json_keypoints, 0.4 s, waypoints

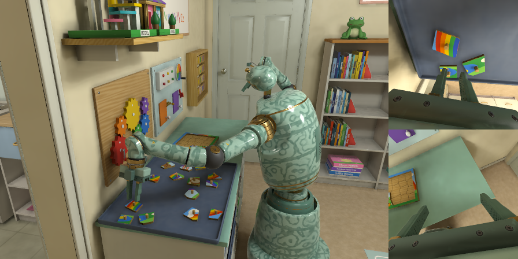R 391 -397 298, 56 0 -83, 1 -100 0, 110. L 508 717 81, -1 26 -96, -100 -2 1, 26. Base. Camera -98 1433 686, 41 -85 -34, -90 -43 -1
{"right": {"points": [323.7, -397.1, 397.3, 390.6, -331.6, 298.0, 391.4, -461.6, 297.8]}, "left": {"points": [509.8, 685.5, 196.8, 485.1, 716.8, 81.3, 531.3, 717.6, 80.8]}, "base": [0.0, 0.0, 0.000]}

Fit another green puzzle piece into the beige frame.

{"right": {"points": [324.2, -396.7, 397.4, 391.0, -331.8, 297.6, 391.1, -461.8, 297.9]}, "left": {"points": [512.8, 722.5, 180.1, 487.4, 758.5, 66.2, 533.6, 759.6, 65.6]}, "base": [0.3, -0.1, -0.001]}
